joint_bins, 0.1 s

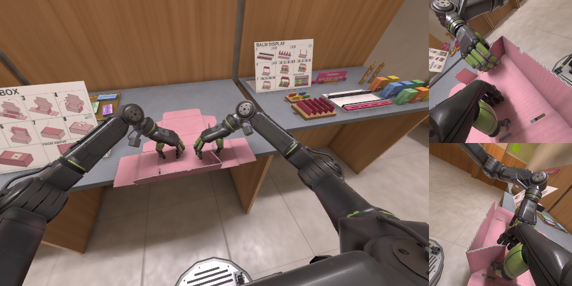R joints 51 30 -42 82 97 -81 -43, 480 -83 893, -19 24 -95, 15 97 22, 40, tips 14 20 124, 21 74 126, 4 75 125, -12 75 122, -28 77 109. L joints 67 22 -62 70 88 -79 -50, 536 61 870, 0 10 -100, 1 100 10, 40, tips 15 -19 124, 21 -74 125, 4 -75 125, -12 -74 122, -28 -77 109. Torso joints 385. Base. Camera 99 -20 1356, 68 -16 -71, -23 -97 0

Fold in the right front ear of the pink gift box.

127 126 127 131 129 126 132 104 128 128 128 128 128 128 128 128 128 128 128 128 128 128 128 128 128 128 128 128 128 128 117 128 128 128 128 128 128 128 128 128 128 128 128 128 128 128 128 128 128 128
